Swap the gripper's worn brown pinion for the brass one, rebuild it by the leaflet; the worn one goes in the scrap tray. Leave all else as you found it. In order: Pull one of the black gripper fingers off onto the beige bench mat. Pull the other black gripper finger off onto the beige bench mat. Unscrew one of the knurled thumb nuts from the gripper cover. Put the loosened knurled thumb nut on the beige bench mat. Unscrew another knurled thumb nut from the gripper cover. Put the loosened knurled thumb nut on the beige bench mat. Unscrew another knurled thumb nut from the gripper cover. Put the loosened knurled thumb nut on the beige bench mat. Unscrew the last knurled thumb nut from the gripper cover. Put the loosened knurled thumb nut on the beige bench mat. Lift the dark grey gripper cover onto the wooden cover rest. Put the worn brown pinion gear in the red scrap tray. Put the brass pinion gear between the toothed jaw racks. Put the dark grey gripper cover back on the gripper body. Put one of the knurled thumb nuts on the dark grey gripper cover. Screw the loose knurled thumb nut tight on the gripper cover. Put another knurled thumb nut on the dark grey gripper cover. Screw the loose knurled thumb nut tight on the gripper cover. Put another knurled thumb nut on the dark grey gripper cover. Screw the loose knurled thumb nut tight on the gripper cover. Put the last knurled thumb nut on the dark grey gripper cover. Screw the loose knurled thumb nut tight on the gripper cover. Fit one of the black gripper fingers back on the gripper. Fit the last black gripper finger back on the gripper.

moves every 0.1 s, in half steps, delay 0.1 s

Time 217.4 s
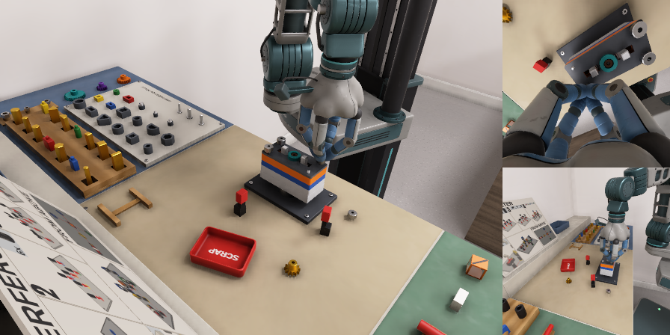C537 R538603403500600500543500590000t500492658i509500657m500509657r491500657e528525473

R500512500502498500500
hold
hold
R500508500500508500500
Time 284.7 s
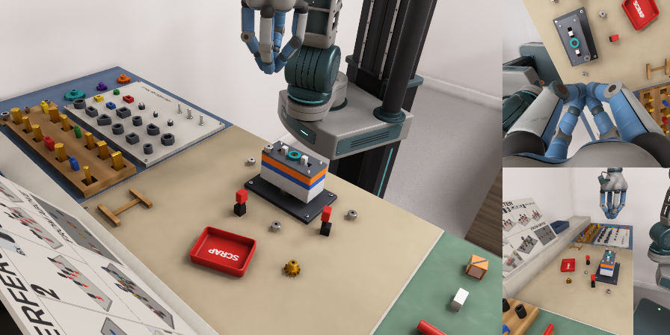C537 R512562415500600500406500534001t500490659i511500660m500510659r488500659e542523477

R507472482500536500500t500506497i492500496
R503498486500528500500t500506497i491500496
R501528492502532500500t500506497
R500552498500544500500
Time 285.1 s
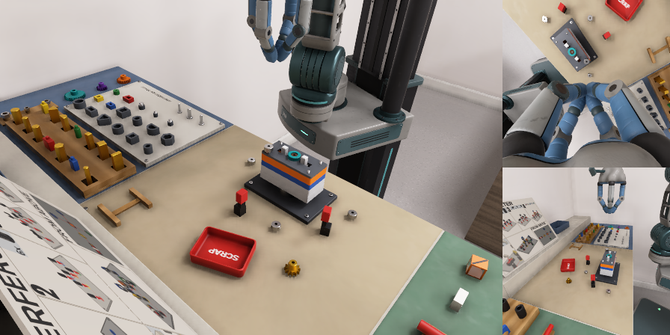C537 R513558412500600500418500557001t500490659i511500659m500510659r488500659e542523470

R500576500500560502500
R500592500500572502500
R502604498500580500500i492500496
R500608500498584500500r507500496
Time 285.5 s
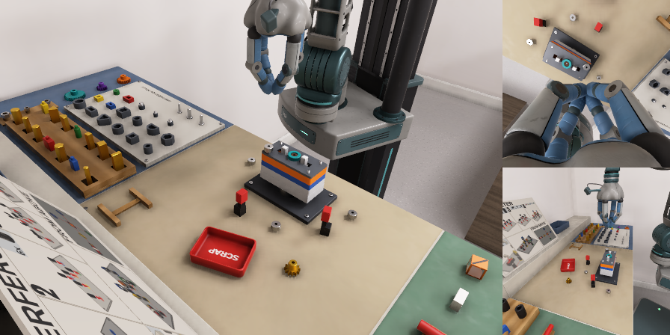C537 R513575411500600501452499588001t500490659i511500660m500510659r488500659e546523473

R500602502498580502500t500505497
R500592502500572502500
R500572500500554502500i493500495
R500554500498536502500t500505497
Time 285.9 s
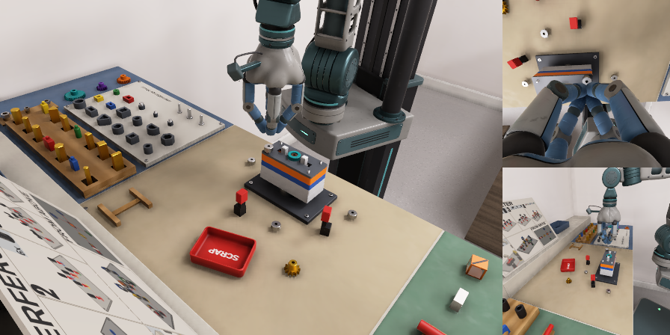C537 R513596412500600501505499600001t500490659i511500659m500510659r488500659e551523472

R500530502498520500500r507500496
Rm500493496
hold
hold
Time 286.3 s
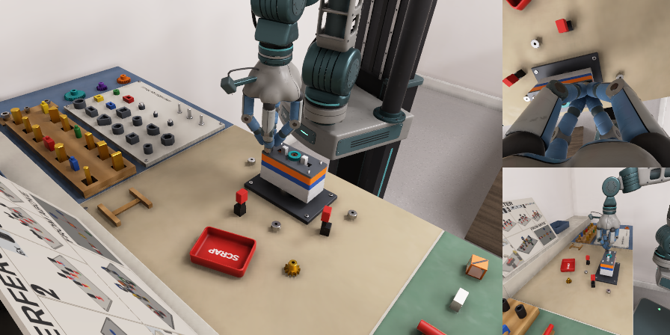C537 R513602412500600500518500598001t500490658i512500658m500510659r488500658e551523471

R500512500r506500496
R498522500500490502500t500504497
R498518500500450502500
R498512498500406500500t500510495i485500492m500486492r514500493
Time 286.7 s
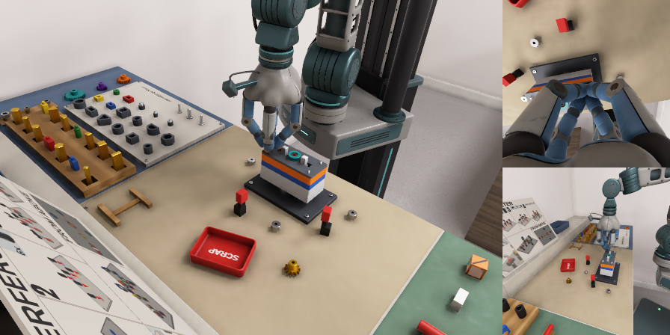C537 R513603412499600500511500599000t500490658i512500658m500509658r488500658e551523471

R498512498502382498500t500521487i469500479m500470479r530500480
R498512498500376498500t500531478i456500463m500458463r543500464
R500512498500374498500t500532477i455500461m500457461r544500462
R500512498500376500500r543500463
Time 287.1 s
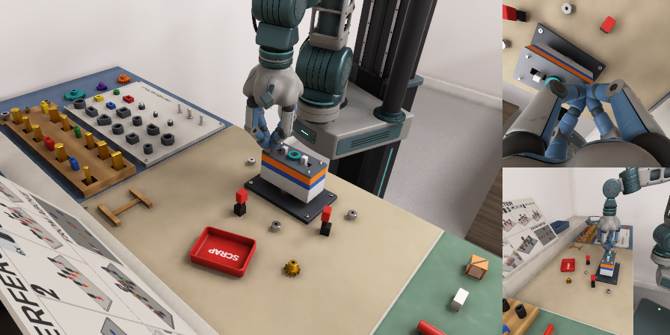C537 R513604412500600500434500575000t500491657i509500657m500509657r491500657e547523473

R500512498500376500500m500456462
R500512498502376498500
R498512498502376498500t500532477
R500512498502376498500t500533477i455500462r543500463
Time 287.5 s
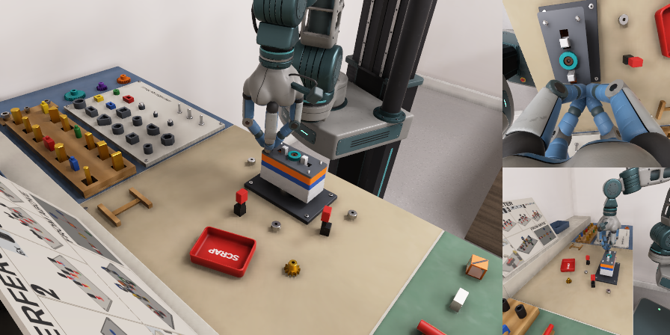C537 R513603412499600500400499495000t500491657i509500657m500509658r491500657e543523476

R500512498500374498500
R500512498502374498500m500456461
R500512498502376500500i455500461
R500512498502376500500
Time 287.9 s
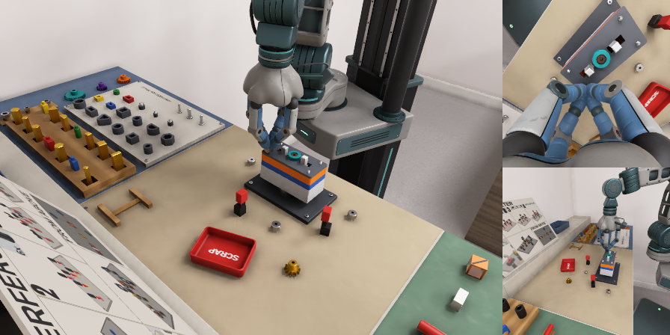C537 R513603412500600500442500419000t500492658i509500658m500509658r491500657e537523478

R500512498502376500500
R500512498502376500500
R500512498502376500500
R500512498500376498500
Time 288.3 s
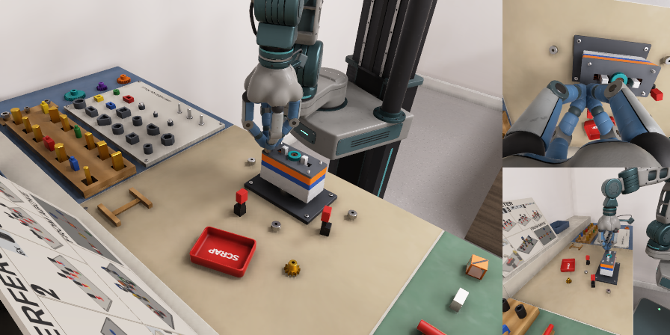C537 R513603412499600500527500404000t500492658i509500658m500509658r491500657e532523480

R500512498500376498500
R502512500500374500500
R502512500500376502500
R500512500502376500500
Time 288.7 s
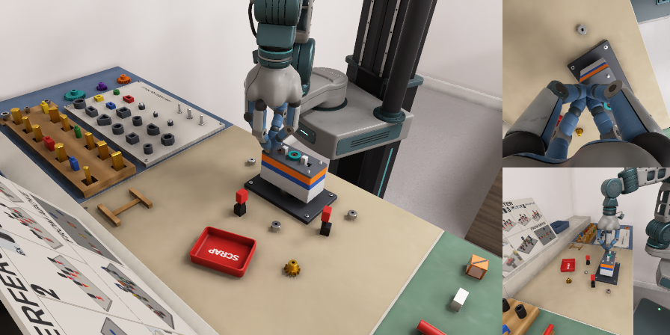C537 R513603412500600500592500461000t500492658i509500658m500509658r491500657e528523481

R500512500502376500500
R500512500500376500500
R500512500500376500500
R500512500502384498500
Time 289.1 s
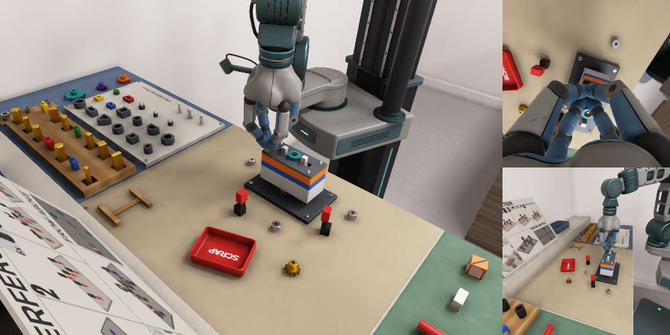C537 R513603412499600500588501547000t500492658i509500658m500509658r491500657e524524481

R500512500502424498500
R500512500500470500500
hold
hold
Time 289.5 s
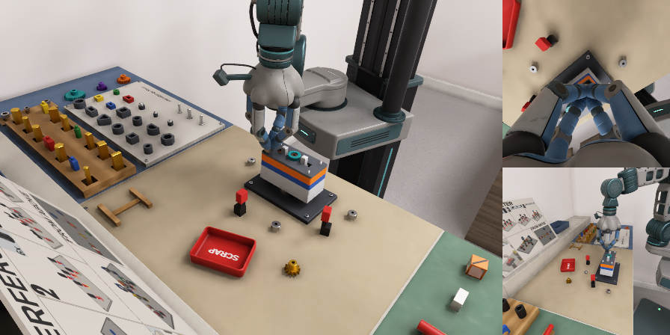C537 R513603412499600500559501581000t500492658i509500658m500509658r491500657e523524482

R500496500500550498500
R500482500500600498500
R500480500500620500500
R500488500500622502500t500532476i455500460r544500462
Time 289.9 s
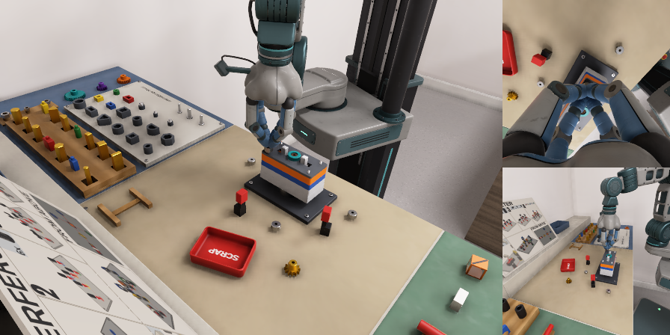C537 R513601412500600500589500546000t500492658i509500658m500508658r491500658e523524482

R500500500500622500500
R500502500500622500500
R500500500500622500500e524498492
R500500500500622500500
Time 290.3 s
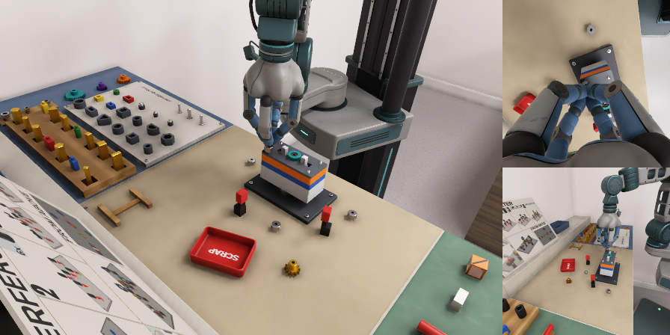C537 R513601412500600500591500459000t500492658i509500658m500508658r491500658e526523482

R500502500500622500500
R498502502500622500500t500527481i461500468m500462469r538500469
R500502500500622500500t500522486i468500477m500469478r531500478
R502500498500622500500t500516490i476500484m500477485r523500485
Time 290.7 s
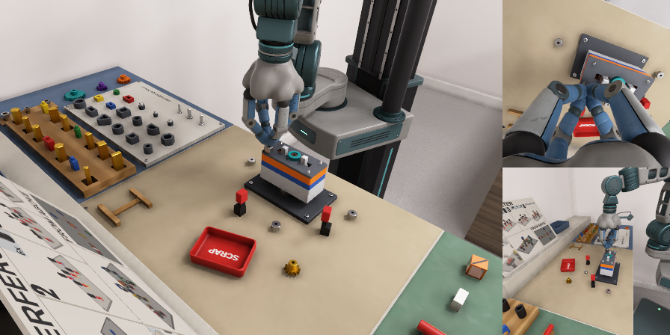C537 R513601412500600500526500403000t500492658i509500658m500508658r490500658e531523480

R500500500500622500500t500510494i485500491m500486491r514500492
R498502500500622500500t500504498i494500497m500495497r505500497
R500502500500622500500t500504498r505500497
R500500500500622500500i494500496
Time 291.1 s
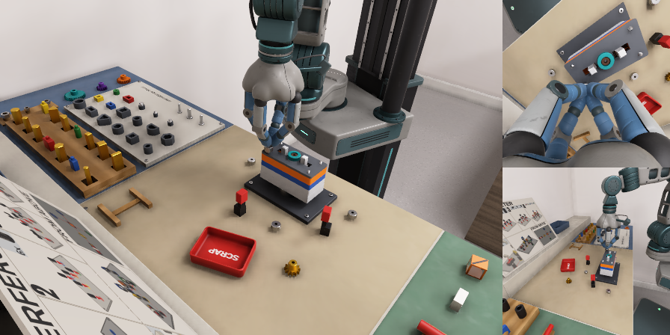C537 R513601412500600500440500420001t500491658i511500659m500510658r489500658e536523479

R500500500500622500500t500504497m500494496
R500502500500624502500
R500502500500622502500r506500496
R500500500500622500500m500494497r505500497
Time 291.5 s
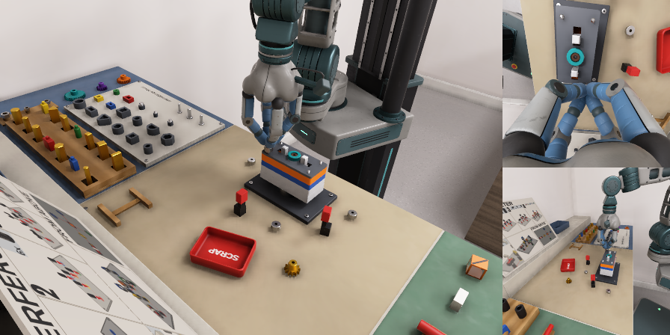C537 R513601412500600500400500497001t500490658i512500658m500510658r488500658e541523477

R500500500500622500500
R500500502500622502500
R500502502500622502500t500504498i494500497
R500502500498622502500
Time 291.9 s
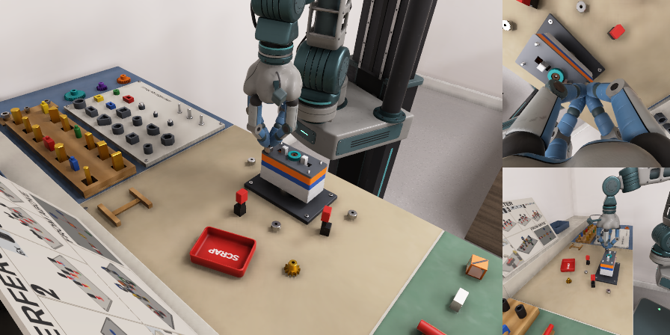C537 R513601412500600501427500568001t500490658i512500658m500510658r488500658e546523474

R500500500500622500500
R502502500500614500500
R500510500500572502500
R500518500500520502500m500495497r505500497
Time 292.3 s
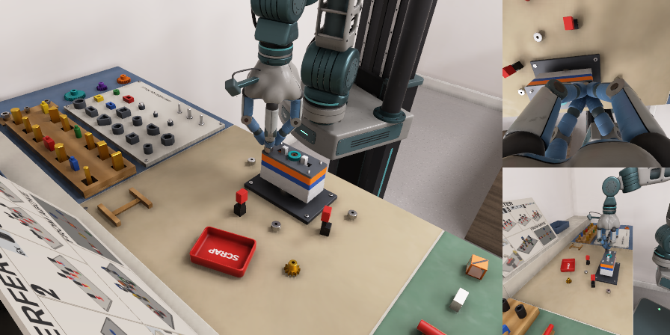C537 R513602412500600500513500599001t500490658i512500658m500510658r488500658e551523471

R500514500500454500500t500503498
R500508500500404500500
R500508500500380500500t500515491i478500486m500479487r521500487
R500506500500376498500t500526483i463500472m500464473r536500473
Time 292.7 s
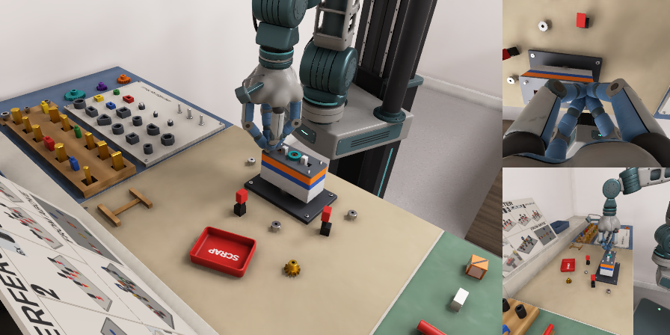C537 R513604412499600500473500596001t500490657i511500658m500510657r488500657e550523472

R500506500502374498500t500531477i456500461m500457462r543500463
R500506498502374500500t500531478m500457463
R500506498500374500500i457500462r542500464
R500506498500376498500t500497501i498500501m500503501r501500502
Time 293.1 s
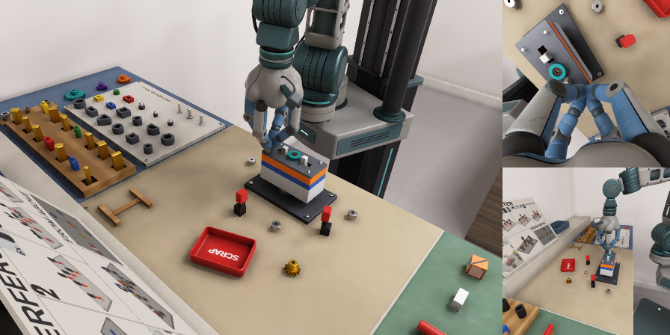C537 R513603412499600500408499539000t500491657i509500657m500509657r491500656e545523474

R500506498502376498500i497500501
R500508498502374498500m500502500r504500500
R498508500500374498500t500513493i481500488m500481489r518500489
R498508500500376498500t500524484i466500472m500465474r533500474
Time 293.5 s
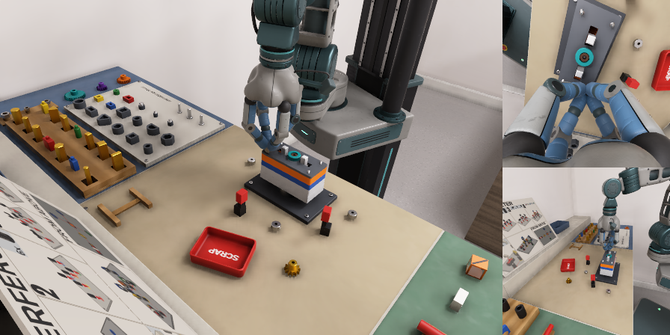C537 R513603412499600500407500463006t500488658i511500659m500513658r489500659e540523477

R498508498500376500500t500531478i457500460m500456463r542500462
R500508498500374500500t500529479i459500462m500458464
R500506498500374500500i459500463
R500506498502376498500
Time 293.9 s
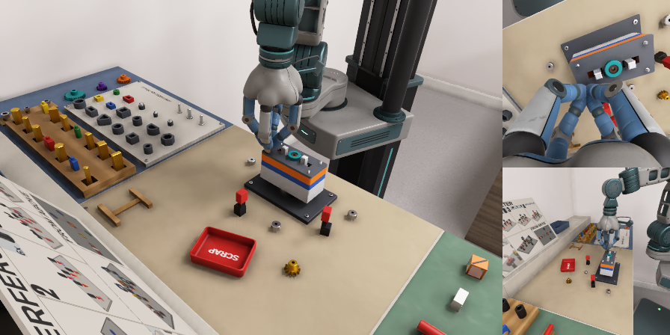C537 R513603412499600500482500402000t500491656i509500657m500509657r491500657e535523479

R500508498502376498500
R500508498500374500500
R500508498500374500500
R500508498500374500500
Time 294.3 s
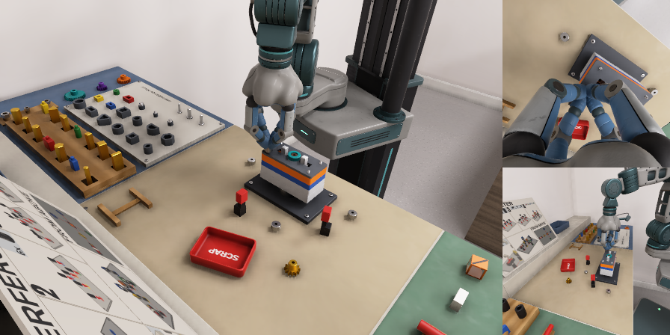C537 R513603412500600500557500418000t500491656i509500657m500509657r491500657e530523480

R500508498500374500500
R500508498500376500500
R500508498502376500500
R500508498502374500500
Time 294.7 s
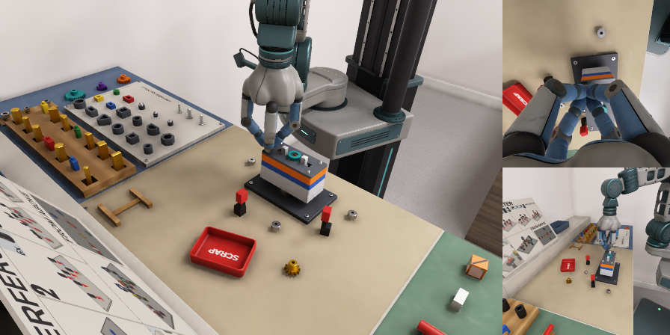C537 R513603412499600500600501504000t500491656i509500657m500509657r491500657e526523481

R500508500500374498500
R500506500500384498500
R500508500500426500500
R500508500500470500500
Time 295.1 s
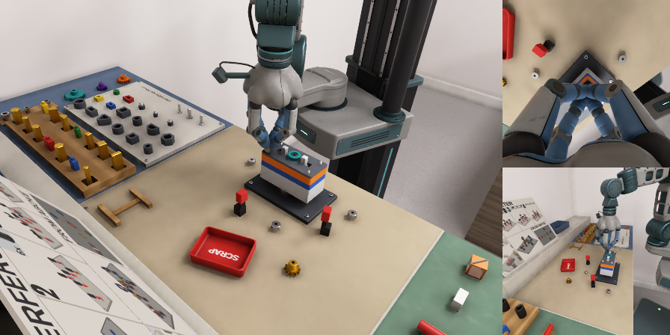C537 R513603412500600500564500577000t500491656i509500657m500509657r491500657e523524481

hold
hold
R500492500500548500500
R500480500500598500500
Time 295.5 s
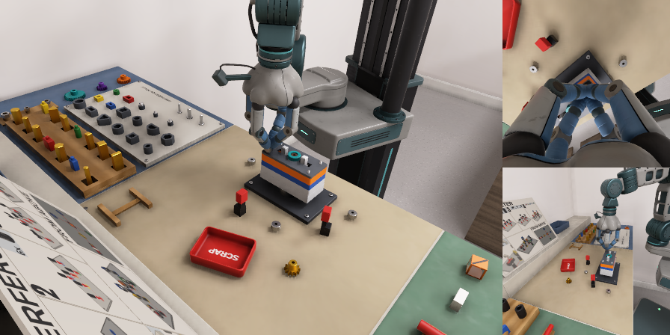C537 R513603412500600500562500578000t500491656i509500657m500509657r491500657e522524482

R500478500500620500500
R500490500500622500500r540500464
R500500498500624500500e524498492
R500502500500624500500
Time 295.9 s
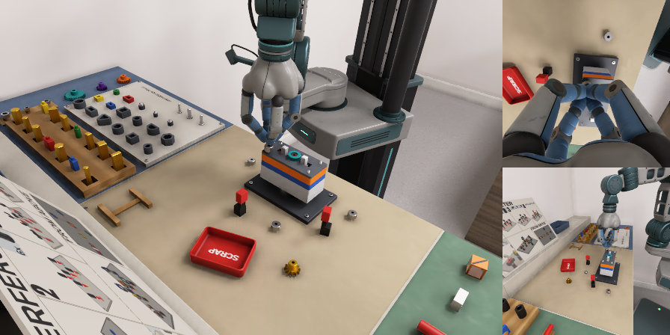C537 R513600412500600500600500503000t500491656i509500657m500509656r491500657e525523482

R502500502500622500500
R500502502502622500500
R500502500502622500500t500526481i462500466m500462468r537500467
R500502498500622502500t500521486i469500475m500469476r531500476
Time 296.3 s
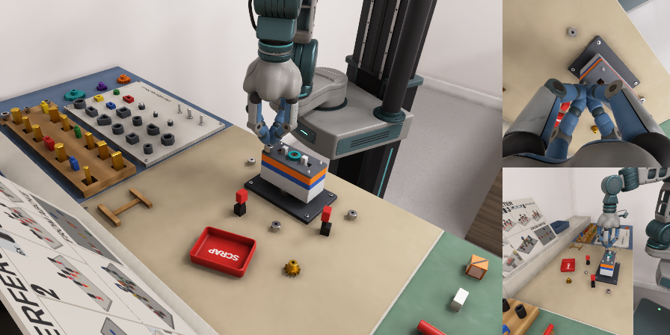C537 R513601412500600500565500424000t500491656i509500657m500509656r491500657e529523481

R500500500500622502500t500515491i476500483m500476484r523500484
R500500500500622500500t500509494i485500489m500485490r514500490
R500500500500622500500t500503498i494500495m500494496r505500496
R500500500500622500500t500500499i498500498m500498498r501500498
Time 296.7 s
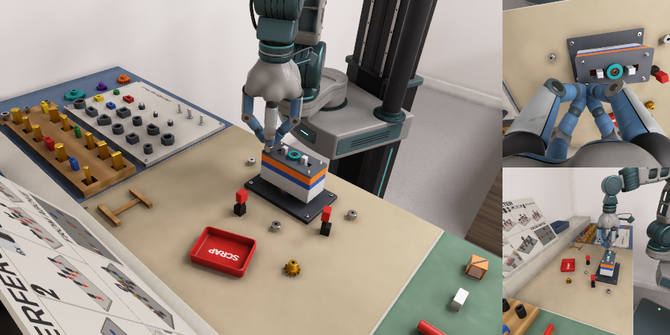C537 R513601412500600500481500402001t500490656i510500657m500510657r490500657e534523479

R500502500500622500500
R500502500500622500500i497500498
R500502500500622502500
R500500502500622502500
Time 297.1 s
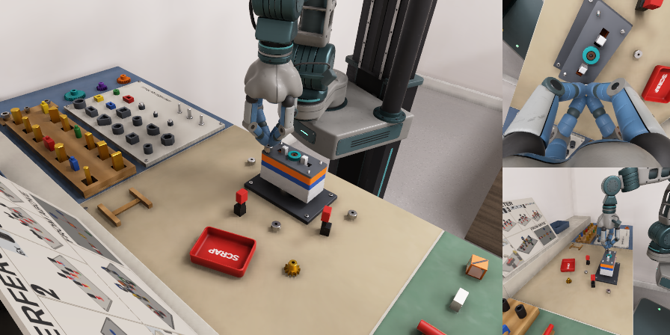C537 R513601412500600500411500454004t500488656i511500657m500512657r489500657e539523477

R500500500498622502500
R500500500498622500500
R500500500500622500500
R500500500500622500500
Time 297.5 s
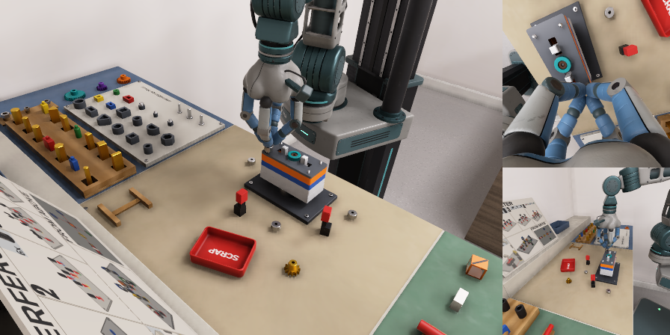C537 R513601412500600500409500540004t500488656i511500657m500512657r489500657e544523475

R500502500500622502500
R500502500500622502500
R500500500500622500500
R500502500500614500500
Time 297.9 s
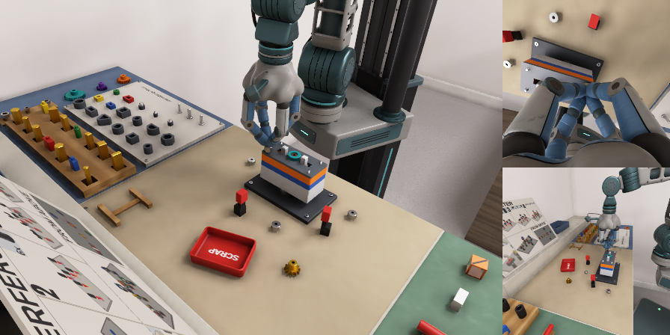C537 R513601412500600500475500597004t500488656i511500657m500512657r489500657e549523472

R500510502500572502500
R500520500500518502500
R500516500500454500500
R500506500500404500500
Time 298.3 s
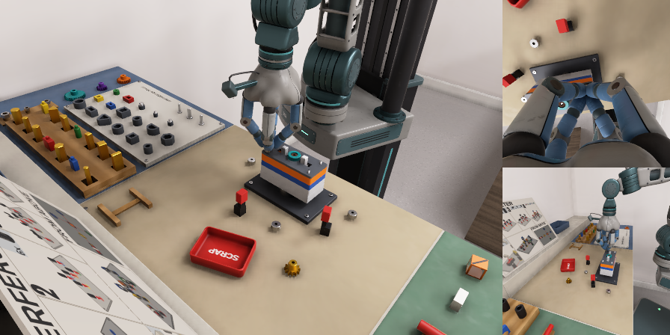C537 R513604412500600500512500599004t500488656i511500657m500511656r489500657e551523471

R500504500500380500500t500513494i480500489m500481489r519500489
R500504500500376500500t500523485i466500474m500466475r534500475
R498504500500376498500t500528480i459500464m500459465r541500465
R498506500502376498500i460500465m500460466
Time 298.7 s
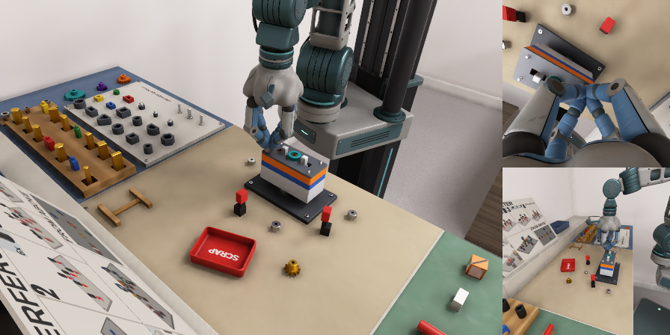C537 R513604412499600500434499575000t500491655i509500656m500510656r491500656e548523473

R498506498502374500500t500527481
R500506498500374500500
R498506500500376498500m500460466
R498506498502376498500
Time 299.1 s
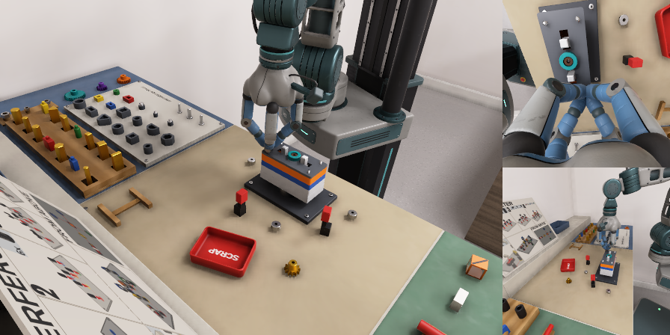C537 R513604412499600500400499495000t500491655i509500656m500509656r491500656e543523475

R498506498502376498500t500528481i459500466m500459466r541500466
R498506498500374498500
R498506498500374500500i459500465
R500506498500376500500t500528480m500459465r541500465
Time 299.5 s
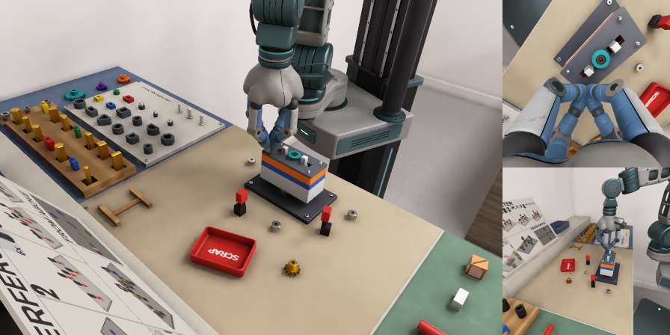C537 R513603412500600500442500419000t500491656i509500657m500509656r491500656e537523478

R500506498500376500500
R500506498502374500500
R500506498502374500500
R498506498502376500500
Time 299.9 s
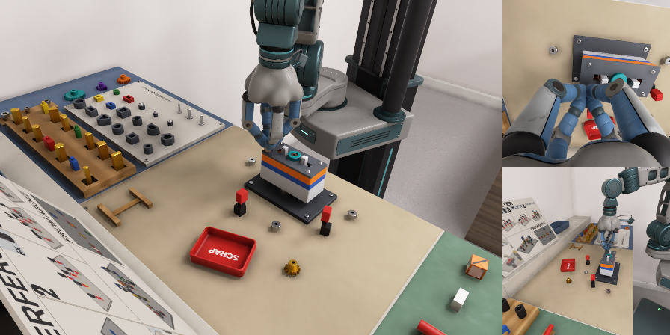C537 R513603412499600500527500404000t500491656i509500657m500509656r491500657e532523480

R500506498500376498500
R500506498500376498500
R500506498500374500500
R500506498500374500500
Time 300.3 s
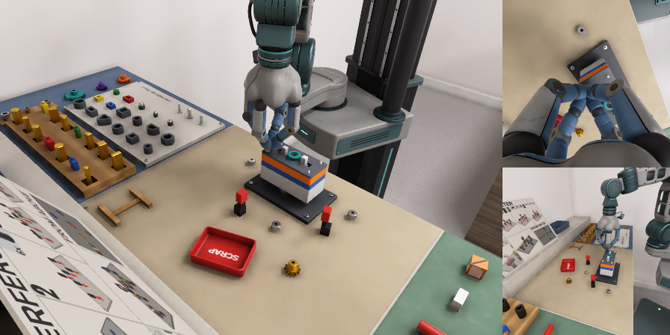C537 R513603412500600500592500460000t500491656i509500657m500509656r491500656e528523481

R500506498500376500500
R500506498500376500500
R500506498500376500500
R500506498500382500500
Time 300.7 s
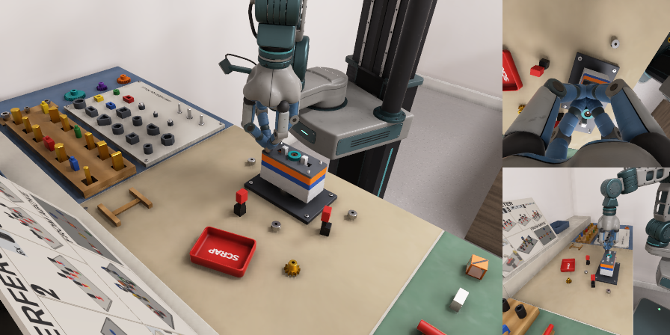C537 R513603412500600500588500547000t500491656i509500657m500509656r491500656e524523481

R500506498500424500500
R500506500500470500500
hold
hold
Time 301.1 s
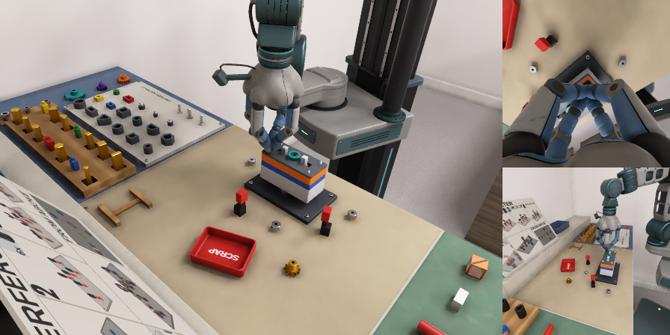C537 R513603412500600500559500580000t500491656i509500657m500509656r491500656e523524481

R500492498500548500500
R500480498500598500500
R500478500498620500500
R500490502500622502500
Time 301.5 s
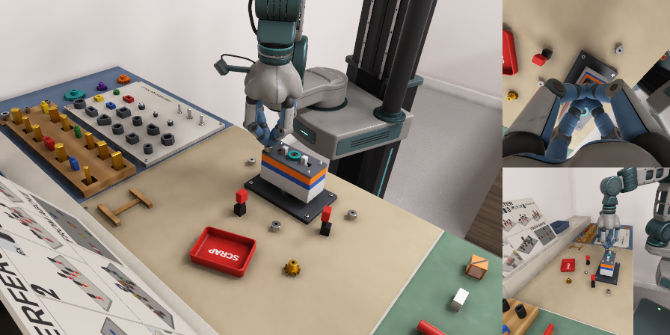C537 R513601411500600500589500546000t500491656i509500657m500509656r491500657e524524482

R500500500500624500500e522500495
R500502500500622500500
R500500500500622500500
R500502502500622500500
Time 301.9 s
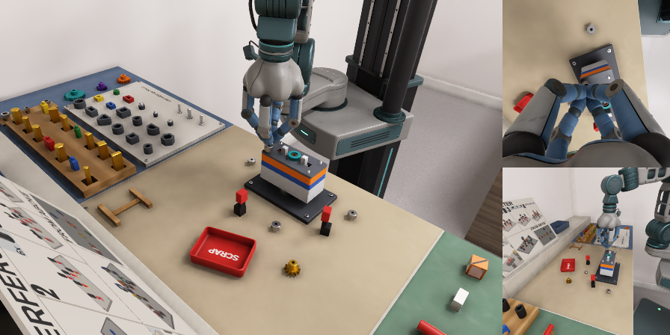C537 R513600412500600500595500470000t500491656i509500657m500509656r491500657e527523481

R500502500500622500500t500526482i461500468m500462468r538500468
R500500500500622500500t500520486i469500476m500469476r531500476
R500500500500622500500t500515491i476500484m500477484r523500484
R500502500500622500500t500509494i485500490m500485490r515500490
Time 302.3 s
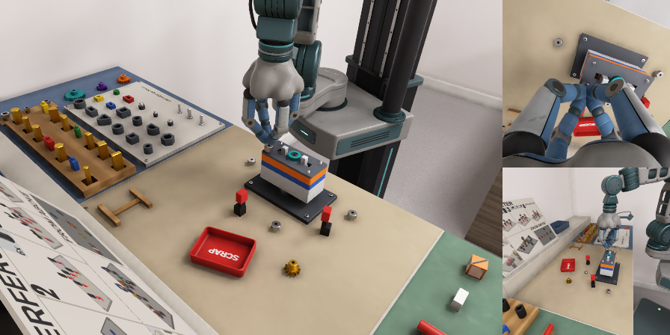C537 R513601412500600500525500403000t500491656i509500657m500509656r491500657e531523480

R500502500500622500500t500503498i494500496m500494496r506500496
R500500500500622500500t500500499i498500498m500498498r502500498
R500500500500622500500r502500498
R500502500500622500500t500501499
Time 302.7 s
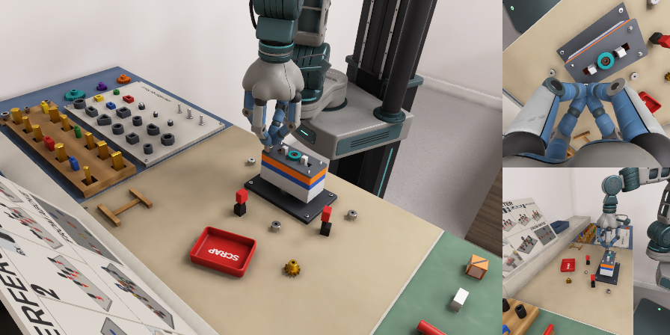C537 R513601412500600500440500420003t500489656i511500657m500511657r489500657e536523479

R500502500500622500500
R500500500500622500500
R500500500500622502500
R498500500500622502500
